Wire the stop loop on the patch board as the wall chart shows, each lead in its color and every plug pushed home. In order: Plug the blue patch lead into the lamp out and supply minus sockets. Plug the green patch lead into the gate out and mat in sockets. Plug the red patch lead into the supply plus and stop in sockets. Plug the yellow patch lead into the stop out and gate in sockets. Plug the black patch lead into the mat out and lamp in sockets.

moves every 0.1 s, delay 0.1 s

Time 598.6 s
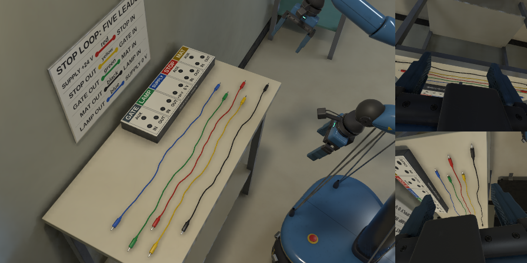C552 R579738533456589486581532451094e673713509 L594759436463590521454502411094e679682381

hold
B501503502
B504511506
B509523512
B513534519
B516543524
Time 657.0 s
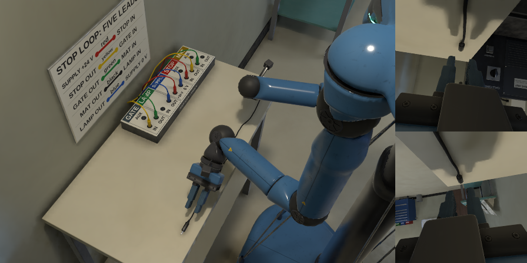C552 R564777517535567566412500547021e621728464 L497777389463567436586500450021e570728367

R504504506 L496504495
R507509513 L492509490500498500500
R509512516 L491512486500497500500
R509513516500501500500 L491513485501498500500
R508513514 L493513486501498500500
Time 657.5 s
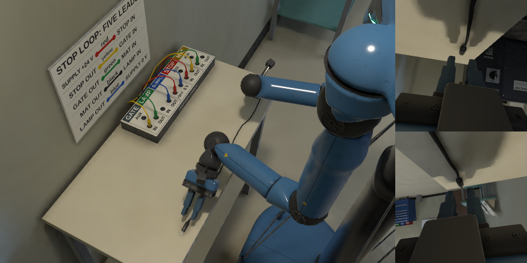C552 R567781523535567565412500547021e622728463 L494781385465567435588500452021e570728367

R506512511 L495513490
R503511506 L497511494
R501509502 L499509497
hold
R500502500
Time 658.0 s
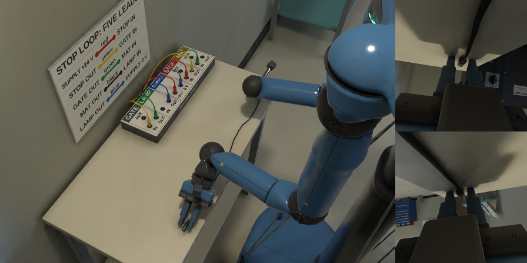C552 R569787527535567565412500548021e622728463 L492787381466567435589500454021e570728367

hold
hold
R500502500500500500479 L500502500500500500479
hold
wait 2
L498502501
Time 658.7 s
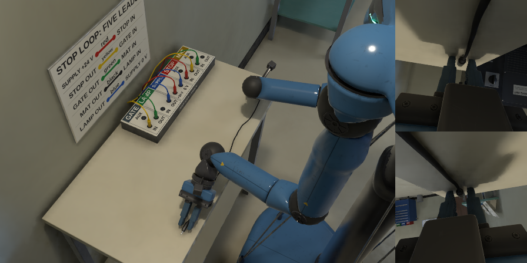C552 R569787527535567566412500548021e621728463 L492787380466567434589500454012e570728367

hold
hold
hold
R498492503 L497492502
R496481505500500502500 L494481505502500502500
R491469511502500507500 L490469511504500506500
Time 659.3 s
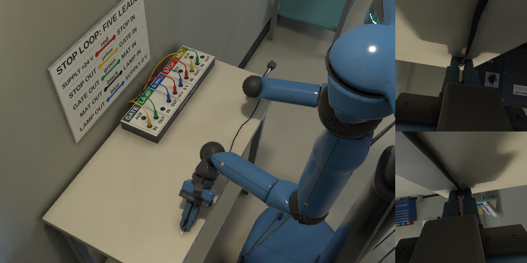C552 R569786527535567565412500548011e622728463 L492786381465567435589500453011e570728367

R486461517505500511500 L486461517506500510500
R480458522506500516500 L481458522510500514500
R475460525507500519500 L476460525512499516500
R471463528507501519500 L471463528512499516500
R469467530506501518500 L468466531512499515500
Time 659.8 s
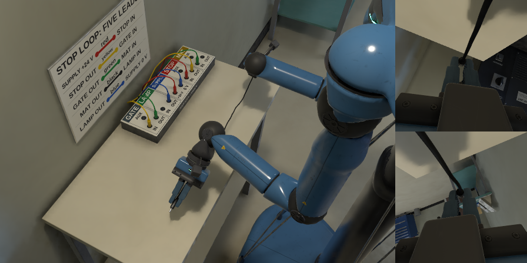C552 R560765537519568571415475547011e621728463 L483765391452568445586526456011e569728368

R468470533504501517500 L468470533512499513500
R467473534502501517500 L468473535512499511500
R468476535501501516500 L468476537512499510500
R468479536501502516500 L469479538513498510500
R466481537500502516500 L468481539513498509500
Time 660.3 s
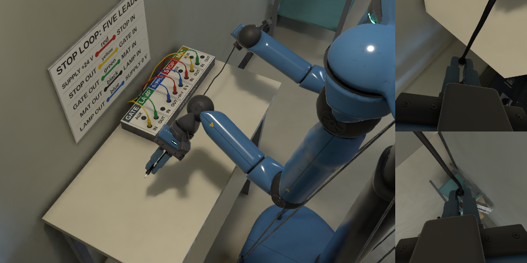C552 R542749556498566575430446546011e609728470 L465749410437566459578554468011e558727379

R465484536500502515500 L466483539512498508500
R464487536499503514500 L465486538512497507500
R462489536499503513500 L464489538512497507500
R462491535498502513500 L464492539512498506500
R463494535497503514500 L465494539513498506500
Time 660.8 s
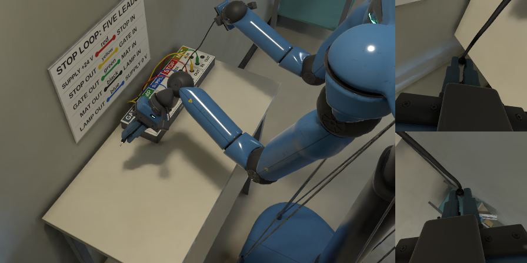C552 R522741577484564575450429550011e593722484 L446740432429564471569571487010e543721394

R464497535496504514500 L466496540514497506500
R465501534496504514500 L469501541515496505500
R470510526494504515500 L479509542516496503500
R477517513493504515500 L492516542516496502500
R492519491493503512500 L515519536514497501500
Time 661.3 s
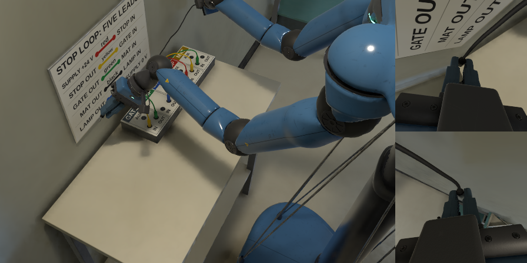C552 R503741595473564572475423558011e579711500 L429740455425564483562577512010e529709408

R506518472493503509500 L535517529512497500500
R515512462491503510500 L547511523513497498500
R518504461488504512500 L549505520517496497500
R514501466484505514500 L543501520521495495500
R509500470480506516500 L536499521524494493500
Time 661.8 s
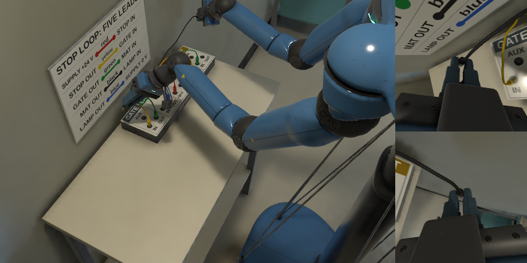C552 R505748583463568564496430572011e586718493 L446748471426568496562569537010e537712410

R505499474478506516500 L530498521526494492500
R504499475477506516500 L527498521526494491500
R504500476477507515500 L526499520525493490500
R504503476477507514500 L526502518524493490500
R503516479479506513500 L523515517522494491500
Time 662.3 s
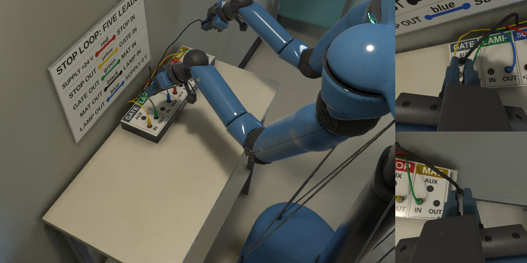C552 R509747568447575540523467592011e595722489 L464747482437575521563533571011e545718404

R502530483482505510500 L518530515519496491500
R499536490488503507500 L509536512513497494500
R496536496493502504500 L501536508508498497500
R496529499496501502500 L499530505504499498500
R497520500 L499521502
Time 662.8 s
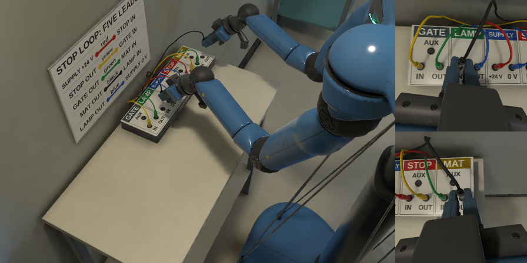C552 R509762560437574524534498594011e599723487 L471761490444573539559501581011e548720400

R499510500 L500510500
R501502499
hold
hold
R500503499 L500505500
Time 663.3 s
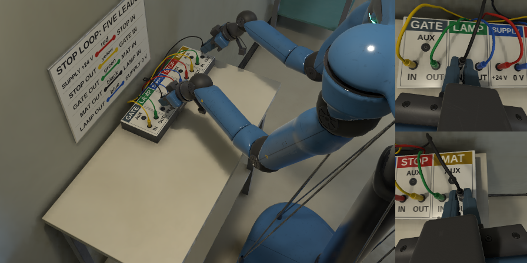C552 R508768560437574523534500594011e598723487 L471767490445573540558500581011e548720400

R499507499 L500509500
R499508499 L500508500501500500500
R500507500 L500507500
R501507500 L500507500
R501506500 L500506500
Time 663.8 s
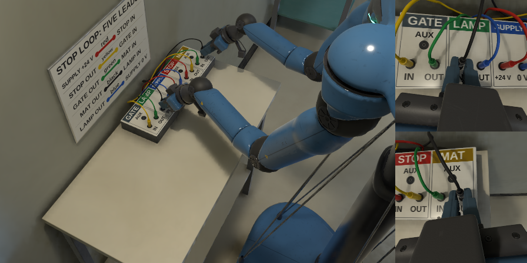C552 R508771560437574523534500594011e598723487 L471771490445573540558499581011e547720400

L500505500
R500503500
hold
hold
R500506500 L500505500
